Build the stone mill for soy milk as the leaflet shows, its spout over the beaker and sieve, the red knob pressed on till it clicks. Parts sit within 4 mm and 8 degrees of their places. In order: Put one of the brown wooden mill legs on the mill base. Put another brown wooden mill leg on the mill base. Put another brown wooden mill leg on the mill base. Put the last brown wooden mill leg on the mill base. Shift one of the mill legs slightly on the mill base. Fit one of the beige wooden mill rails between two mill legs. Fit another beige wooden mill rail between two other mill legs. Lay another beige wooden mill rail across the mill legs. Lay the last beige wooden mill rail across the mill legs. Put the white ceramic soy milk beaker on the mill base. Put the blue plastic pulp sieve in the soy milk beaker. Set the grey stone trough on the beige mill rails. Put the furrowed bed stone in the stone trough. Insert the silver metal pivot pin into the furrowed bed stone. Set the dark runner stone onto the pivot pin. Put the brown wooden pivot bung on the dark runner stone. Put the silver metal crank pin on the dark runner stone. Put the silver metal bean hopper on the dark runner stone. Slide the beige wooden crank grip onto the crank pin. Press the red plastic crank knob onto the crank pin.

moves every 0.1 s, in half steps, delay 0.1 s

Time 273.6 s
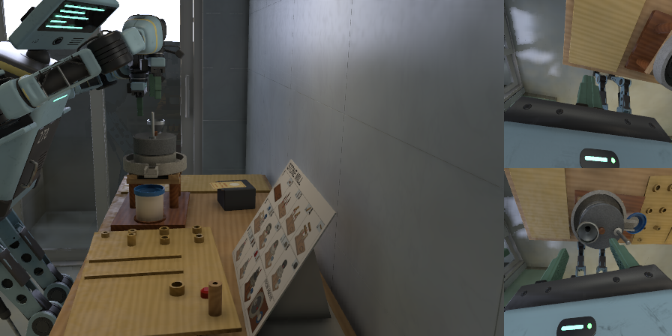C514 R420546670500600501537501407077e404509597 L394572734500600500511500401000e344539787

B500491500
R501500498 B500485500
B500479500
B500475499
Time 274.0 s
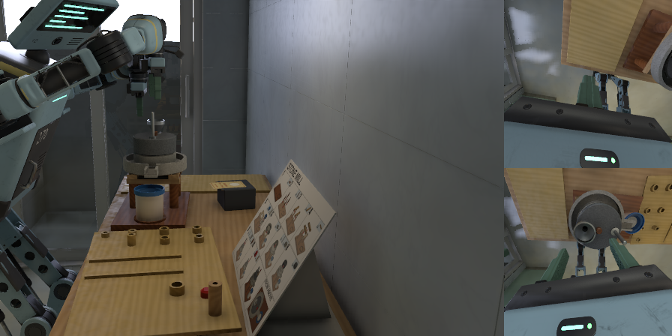C514 R421546667500600501537500407077e404509593 L394572731500600500511500401000e344539784

B500471499
B500468500
B500466500
B500464499
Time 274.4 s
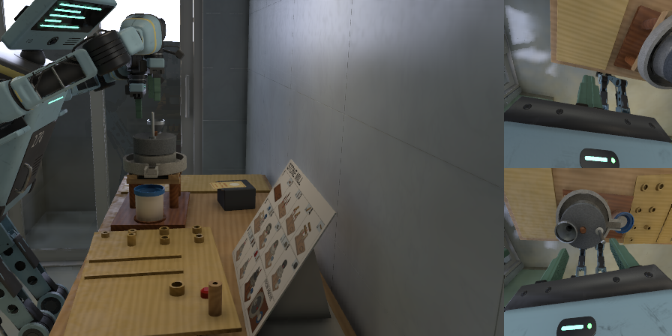C514 R422546655500600501537501407077e406509581 L396572719500600500511500401000e346539772

B500464499
B500464500
B500465500
B500467499
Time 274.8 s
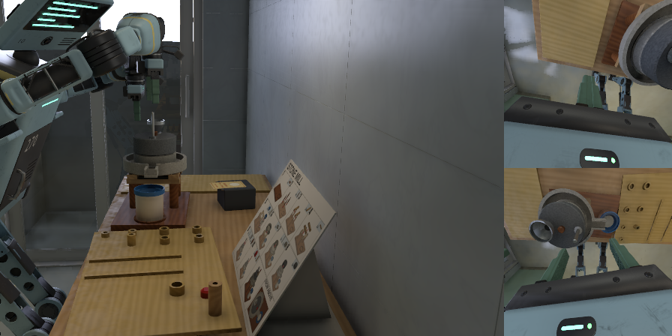C514 R424546639500600501536501407077e407509565 L398572703500600500511500401000e348539756

B500470499
B500473500
B500478500
B500483500
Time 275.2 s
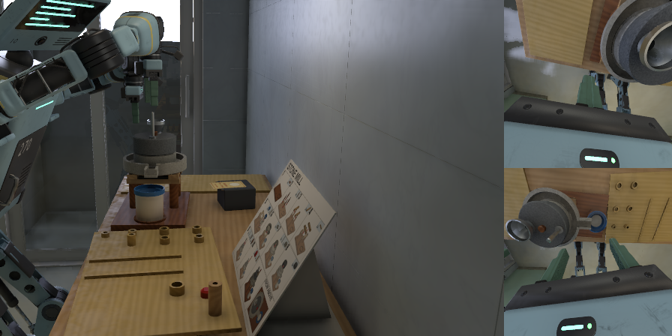C514 R425546625500600501536501407077e409509552 L399572689500600501511501401000e349539743

B500488500
B500493500
hold
hold
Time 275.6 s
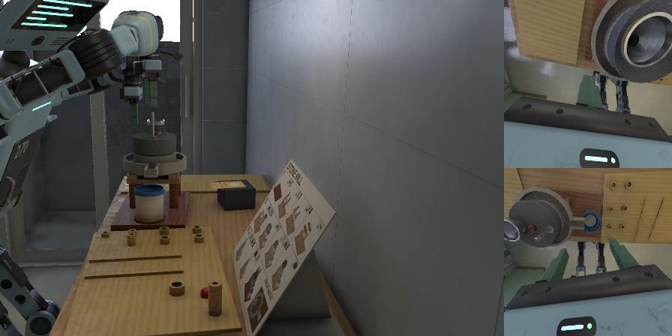C514 R426546619500600501536501407077e409509546 L400572684500600501511501401000e350539737

hold
hold
hold
R505506488500502500468
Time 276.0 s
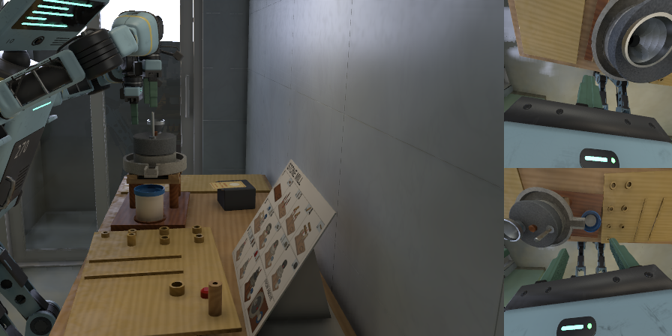C514 R426546620500600501536501407077e409509546 L400572684500600500511500401000e350539737

R510512477500504500500
R519522456500508500500
R526530435500510500500
R534540419500512500500
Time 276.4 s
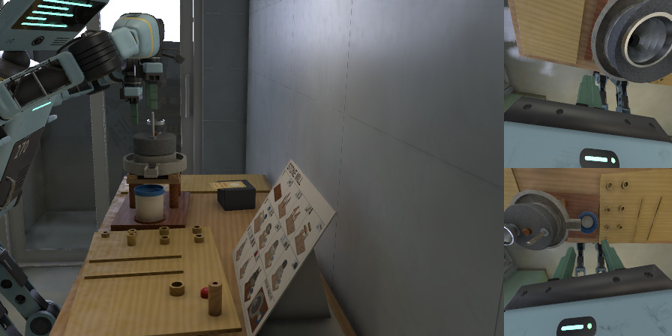C514 R428548615500600501533500406044e411511541 L400572684500600500511500401000e350539737

R537542412500514500500
R536544410500516500500e503520418
R536544410500516500500
R538542409500514500500
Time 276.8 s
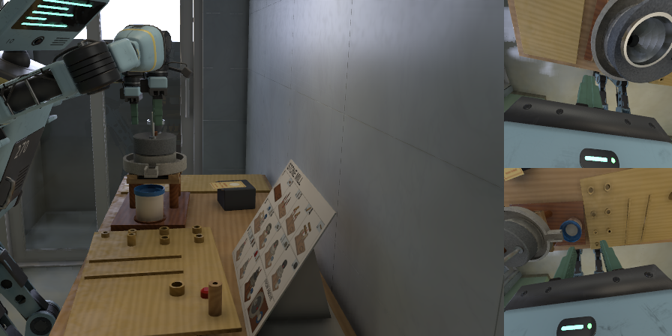C514 R436557596501600501523501403045e413516524 L400572684500600500511500401000e350539737

R539544411499514502500
R539544411499514502500
R536544410500514500500
R536544410499516498500e483524436
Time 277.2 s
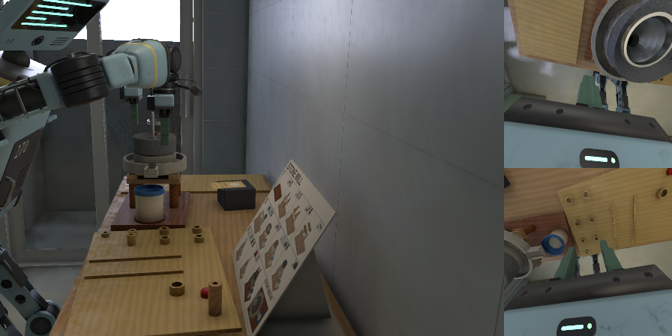C514 R444567577500600501513501401045e412523508 L400572684500600500511500401000e350539737

R536544410498516501500e481522443
R539542411498514501500e480524447
R539544411500514500500e481528451
R539542411500514500500e480524456
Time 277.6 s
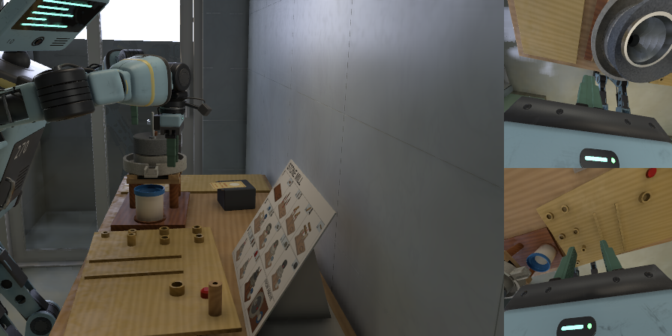C514 R452577557500600500501500400045e408528495 L400572684500600500511500401000e350540737

R536544410500516500500
R538544409499516498500
R536544410498514501500
R539544411498514501500
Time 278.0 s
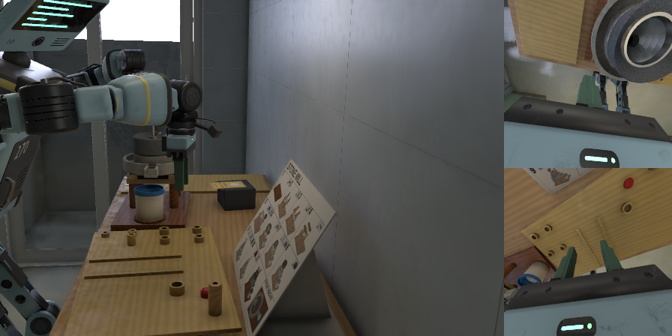C514 R460586538500600501490501401045e404534486 L400572684500600500511500401000e350540737

R539544411500514500500
R538544409499516498500
R537544412499516498500
R537544412500514500500e499516498
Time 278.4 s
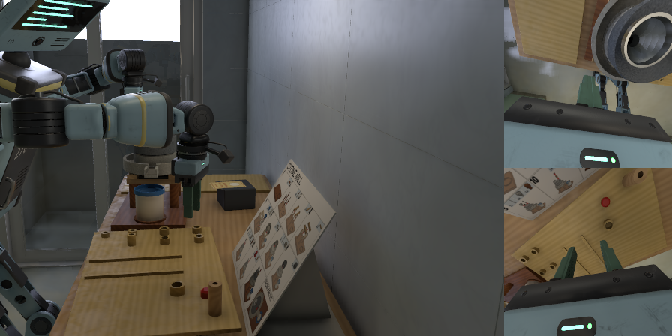C514 R469596518500600500479500402045e401540481 L400572684500600500511500401000e350540737

R539544411500514500500
R539542411498514499500
R537546412498516499500
R535542420499514498500
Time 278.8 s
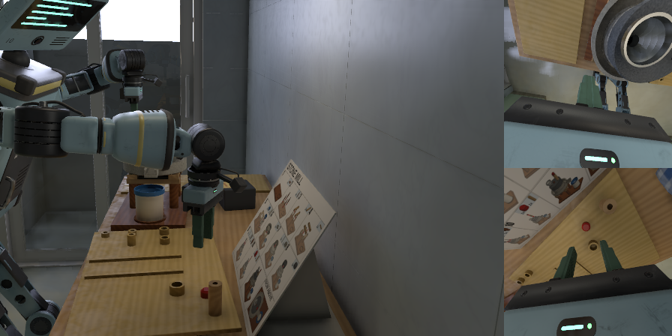C514 R477605498500600500468500405045e402544482 L400572684500600500511500401000e350539737

R532538432500512500500
R522532457
R510528483
R503516497
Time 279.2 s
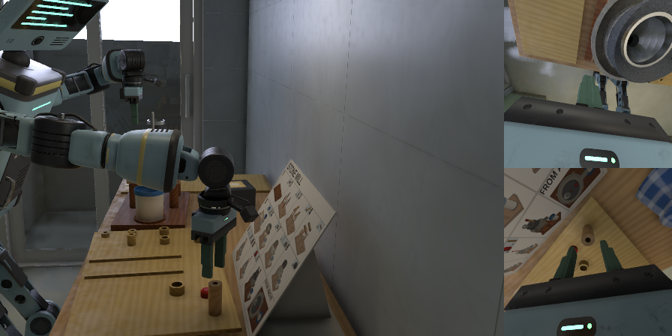C514 R483614484499600501460500408045e407550489 L400572684500600501511500401000e350539737

hold
hold
hold
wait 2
R501498502500502500500
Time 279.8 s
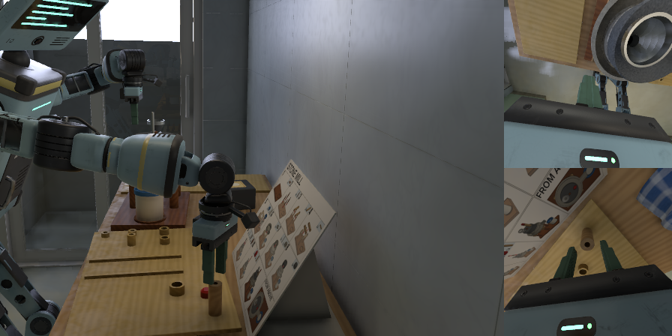C514 R483616483500600500460500408045e407551490 L400572684500600500511500401000e350539737

hold
hold
hold
R500510500
R501522502
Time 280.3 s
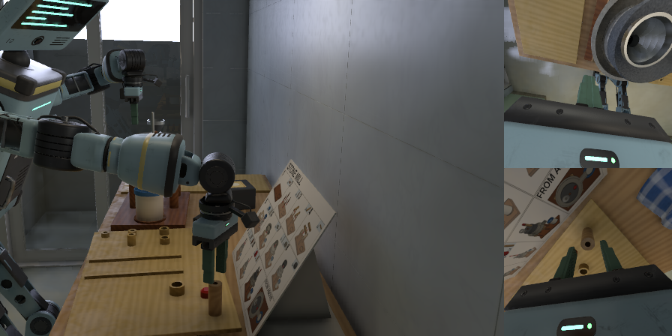C514 R483615483500600500460500408045e407551490 L400572684500600500511500401000e350539737

R501538502
R500544500
R500540500
R500528500499500498500
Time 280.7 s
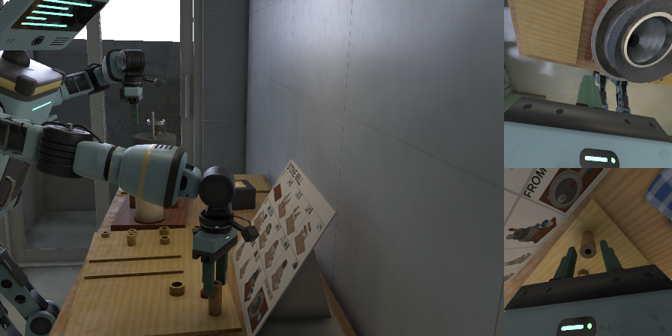C514 R483624484500600500460500408045e408555492 L400572684500600500511500401000e350539737

R500514500
hold
hold
R500500500500500500460
R500500500500500500460
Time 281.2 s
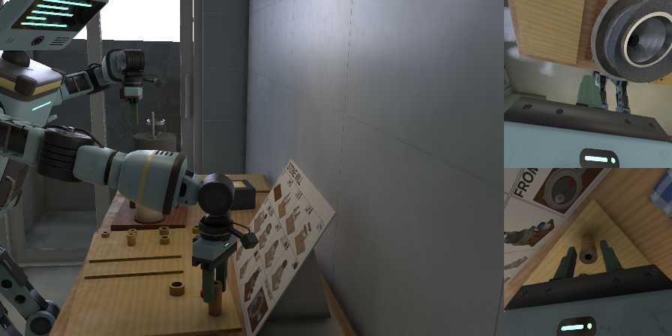C514 R484626484500600500460500409045e408557492 L400572684500600500511500401000e350539737

R500500500500500500462
hold
hold
hold
R500488500
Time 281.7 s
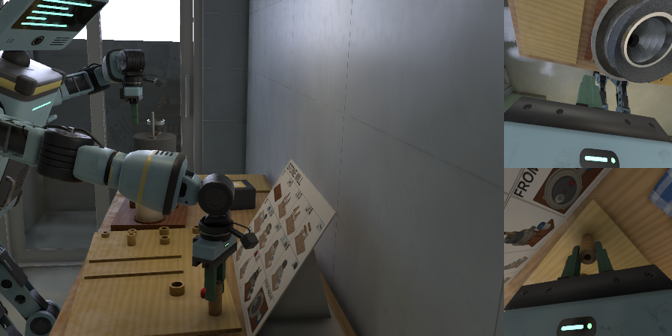C514 R484626484500600500460500409026e408557492 L400572684500600500511500401000e350539737

R500474500
R500456500
R500446500
R500452500
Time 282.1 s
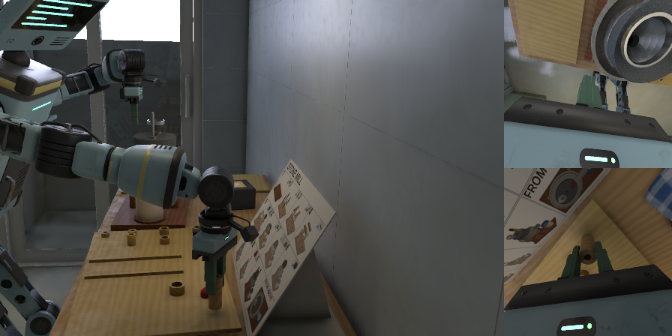C514 R484621484501600500460500409026e407554490 L400572684500600500511500401000e350539737

R500468500
R500484500
hold
hold
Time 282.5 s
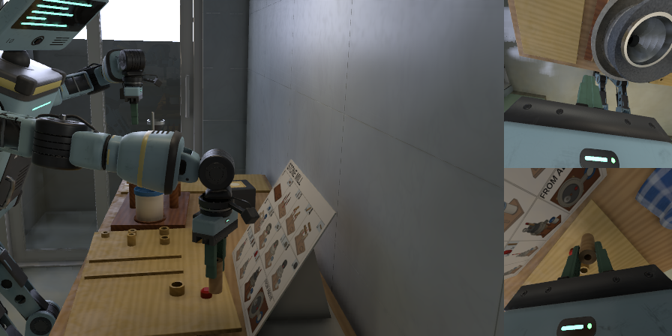C514 R483613484501600500460500409026e407550489 L400572684500600500511500401000e350539737

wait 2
B500501500
B500505500
B500511501
B500519502
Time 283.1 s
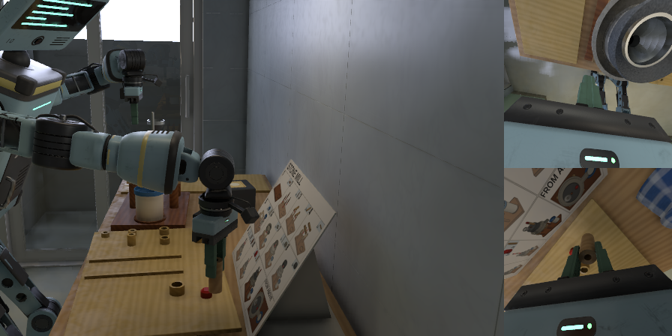C514 R483614485500600500460500409026e407550490 L400572685500600501511501401000e350539738

R501498504 B500525502
B500530502
B500532502
B500531502
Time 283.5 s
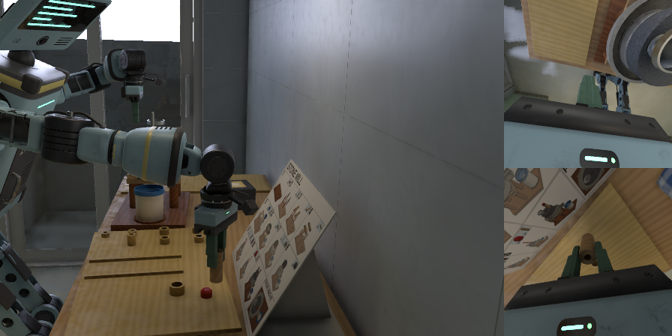C514 R483614497500600500460500408026e407550501 L398572697500600501511501401000e348539748

B500528502
B500523502
B500517501
B500509500
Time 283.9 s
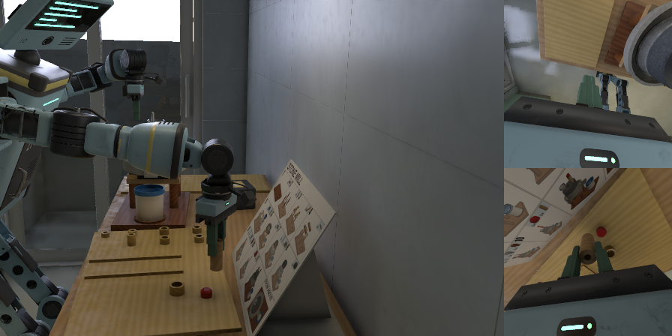C514 R482613510500600500461500408026e406550513 L396572709500600500512500401000e346539760

hold
hold
R496496507500498500500 B500500500
R490486525500496500500
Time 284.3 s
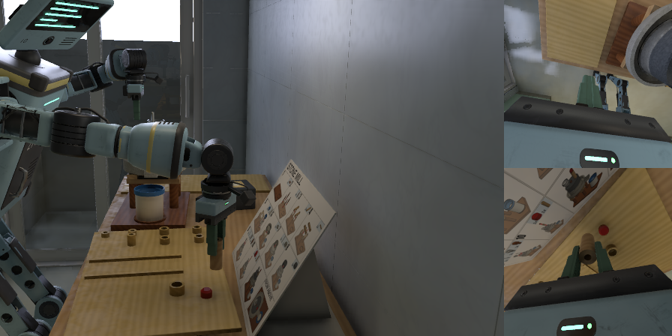C514 R482614511500600500461500408026e405550516 L396572710500600500512500401000e345539763

R479472549500492500500
R471462565500490500500
R466456577500488500500
R462452586502486501500
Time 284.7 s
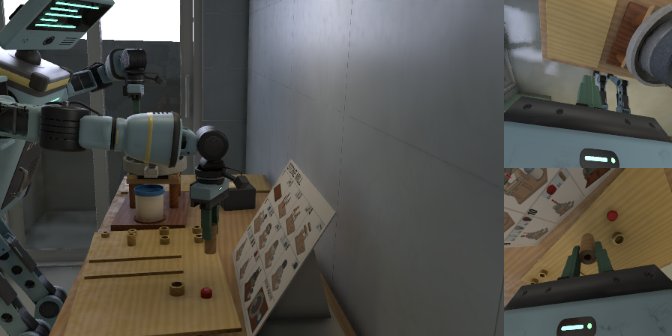C514 R477607522501600499467500406026e402547510 L396572710500600500512500401000e345539763

R461448590502484501500
R461448590500486502500
R460448588500486502500
R460450588500486500500e504472509
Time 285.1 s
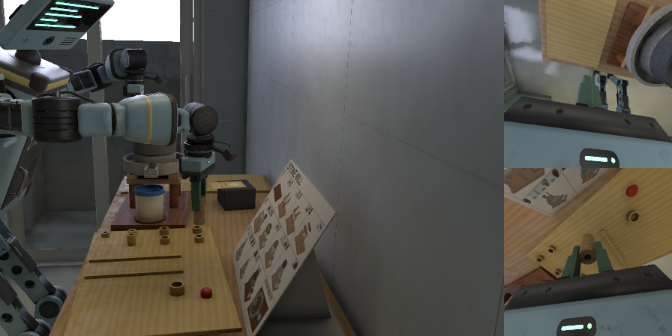C514 R469596541500600500477500403026e399542507 L396572710500600500512500401000e345539763

R461450590500486500500e508468516
R459450591500484502500
R461448590502484501500
R462452588500486502500
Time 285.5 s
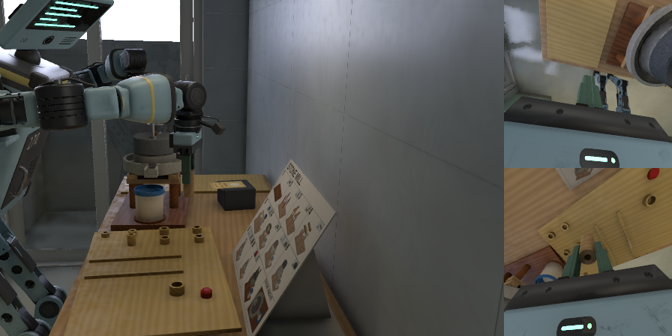C514 R460585561501600500488500401026e401535510 L396572710500600500512500401000e345539763

R462450588500486500500
R460450588500486500500
R461450590500486500500e518466545
R463448590500486502500
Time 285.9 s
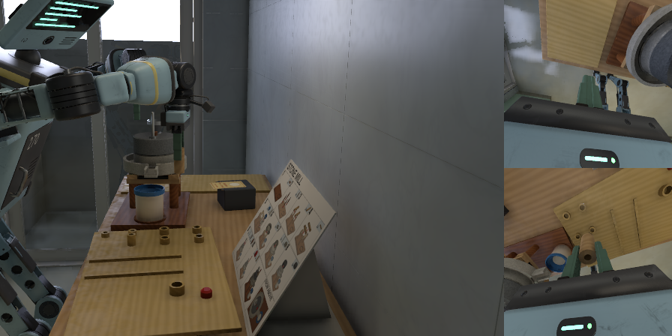C514 R451574580501600500499500400026e405530518 L396572710500600501512500401000e345539763

R462450588500484502500
R462450588502484500500
R460450588502486500500
R460450588500486500500
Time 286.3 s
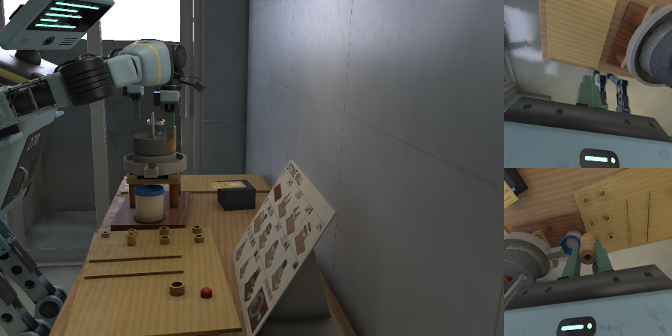C514 R443564599501600500510500401026e409523530 L396572710500600500512500401000e345539763

R461450590500486500500e505462571
R461450590500486500500
R462448588500486500500
R462450588500484500500
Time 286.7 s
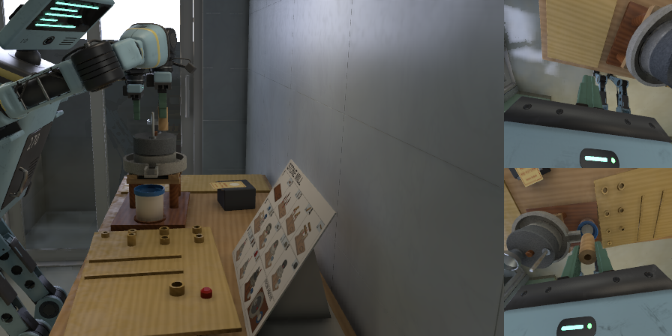C514 R434553619500600500521500402026e410516546 L396572710500600501512500401000e345539763

R462452588502484500500
R463454584502484500500
R468462570500488500500e483474570
R475474556500492500500e479470555
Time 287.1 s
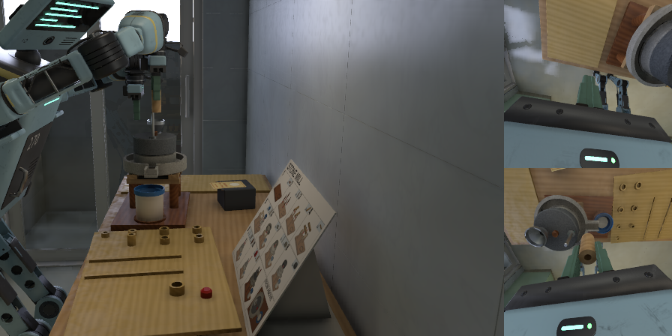C514 R426542637500600500532500405026e409510563 L396572710500600501512500401000e345539763

R482490544500494500500e479472540
R485500537500494500500e485486531
R489514523e496500517
R495520512
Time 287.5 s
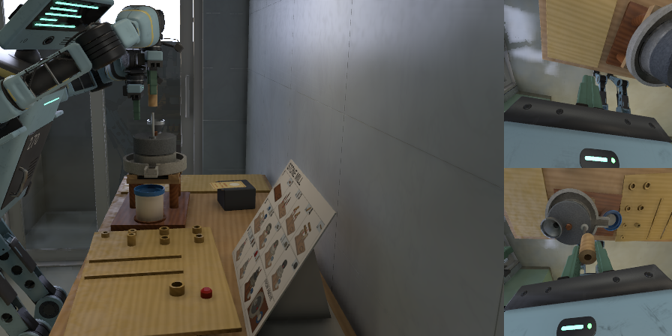C514 R422541646500600500537500407026e405505574 L396572710500600500512500401000e345539763

R499512502502500500500
R500506500
hold
hold
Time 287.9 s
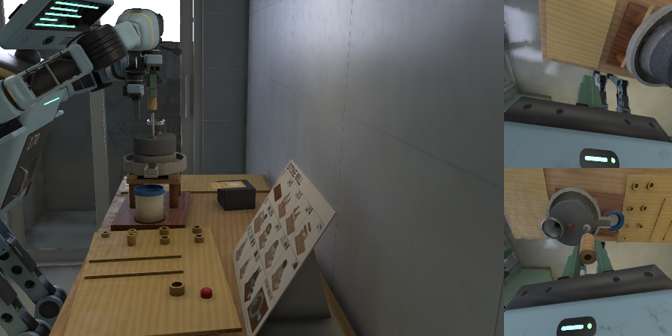C514 R422543647500600500537500407026e405506574 L396572710500600500512500401000e345539763

hold
R500504500
R500506502500500502500
R501508504
R499508504
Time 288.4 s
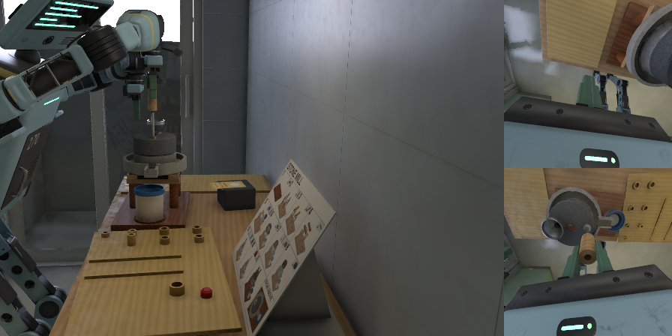C514 R422544647500600500536501407026e405507574 L396572710500600500512500401000e345539763

R499508502
R500508500
R500510500
R500510500
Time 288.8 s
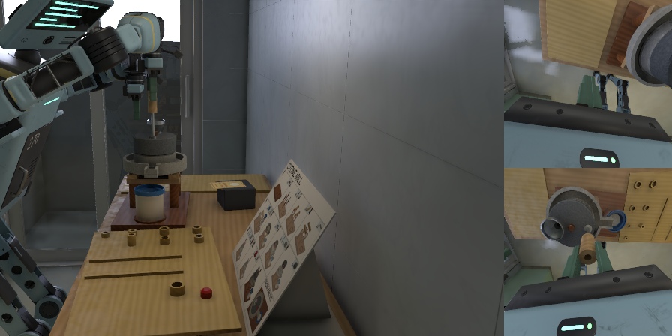C514 R422546648500600500536501407026e406507574 L396572710500600500512500401000e345539763

R500510500
R500508500
hold
hold
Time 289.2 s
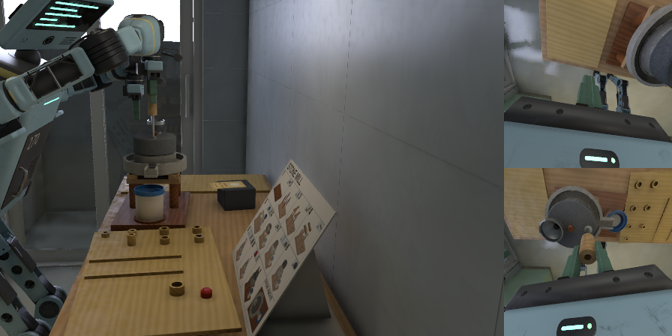C514 R422548648500600500537501407026e406508574 L396572710500600500512500401000e345539763

hold
R500510500
R500522500
R500536500
R500544500
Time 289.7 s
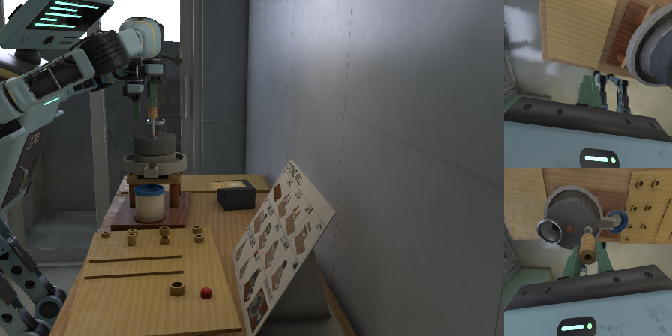C514 R422551648500600500536501407026e407509574 L396572710500600500512500401000e345539763

R500550500
R498548500
R498540499
R500530500
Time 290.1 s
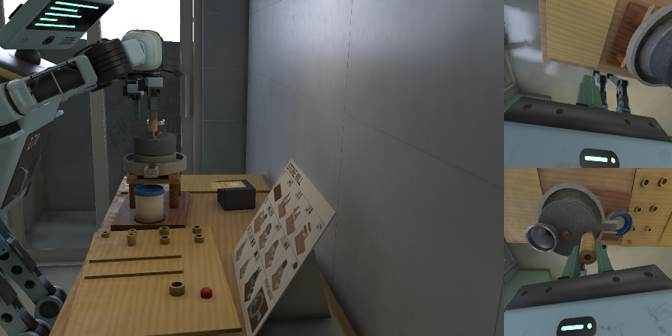C514 R422561648500600500536500407026e410514572 L396572710500600500512500401000e345539763

R500520500e501504498
R500514500e499498496
R500506500
hold
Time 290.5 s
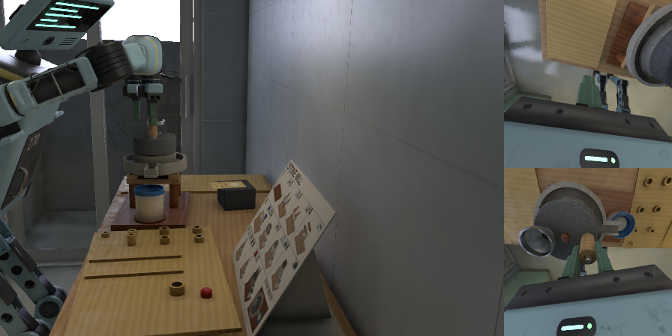C514 R422565648500600501536501407026e410516572 L396572710500600500512500401000e345539763

R500504500
hold
R500500500
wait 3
R500500500500500500518
hold
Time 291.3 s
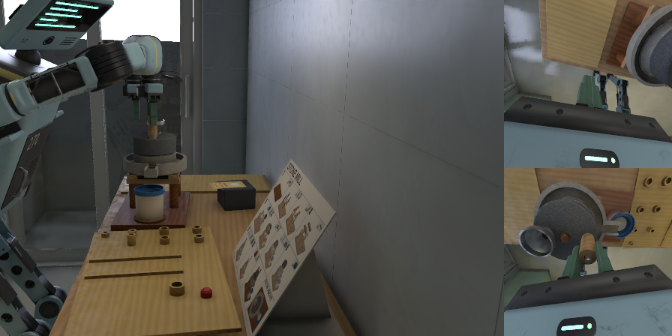C514 R422565648500600500536501407026e410515572 L396572710500600500512500401000e345539763

hold
hold
hold
R500492500
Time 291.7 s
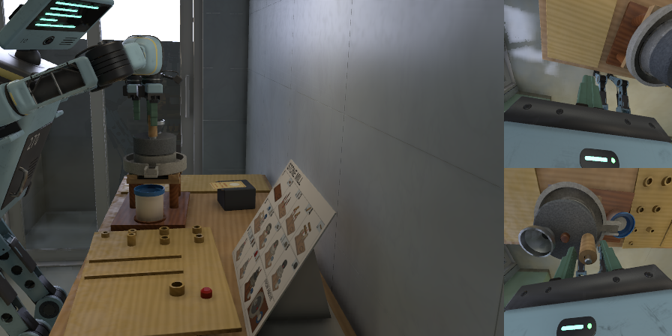C514 R422565648500600500536501407044e410515572 L396572710500600500512500401000e345539763

R500480500
R500456500
R502436500
R504436493
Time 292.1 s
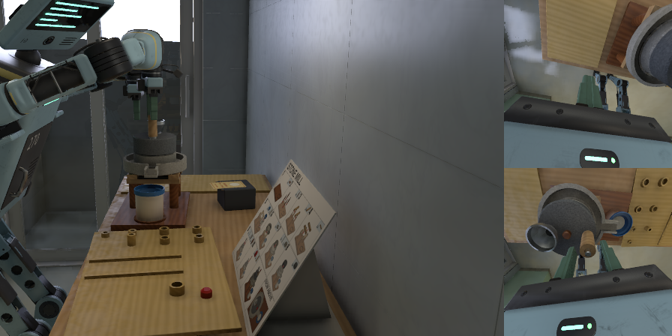C514 R422558648500600501536501407044e409513572 L396572710500600500512500401000e345539763

R505450486500502500500
R512472472500506500500
R516488459500510500500
R519504452500508500500
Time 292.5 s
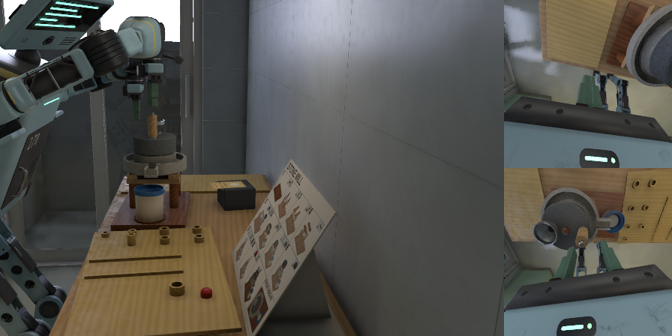C514 R424549643500600501534501406044e408509570 L396572710500600500512500401000e345539763

R519514452500506500503e505502455
R524526440498512500500e504504443
R528536425498518500497
R532546414500520500500
